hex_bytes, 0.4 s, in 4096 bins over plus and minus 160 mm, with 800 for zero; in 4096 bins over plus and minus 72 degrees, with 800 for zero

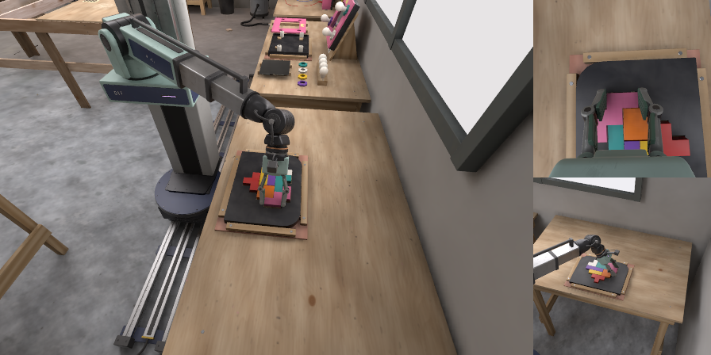R 20 595 451, -7 83 -55, -99 0 12, 50. Camera 642, 0 74 67, 100 0 0

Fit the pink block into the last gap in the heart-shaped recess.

7F680080F80080080097E
